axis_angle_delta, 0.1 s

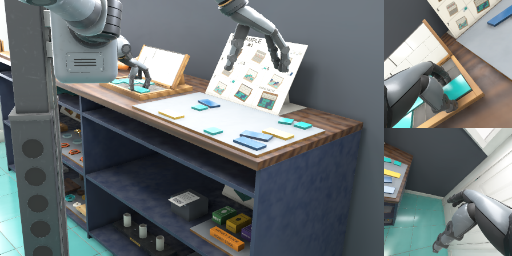R 431 -387 333, 0 -1 -100, 100 0 0, 96, tips 17 -13 122, 29 106 123, 6 107 125, -18 107 121. L 229 586 46, -2 -1 -100, -86 -52 2, 52, tips 16 -12 124, 27 -81 125, 6 -81 124, -13 -40 66. Base. Camera 113 -1360 528, 17 93 -33, 98 -17 3

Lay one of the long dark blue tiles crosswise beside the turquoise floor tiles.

right position: 0.0 0.0 0.0; thumb: 0.0 0.0 0.0
left position: 0.1 -0.2 1.0; gripper: 5.2; thumb: 0.0 0.0 0.0; index: 0.0 0.0 0.0; middle: 0.0 0.0 0.0; ring: 0.0 0.0 0.0
base: 0.0 0.0 0.0
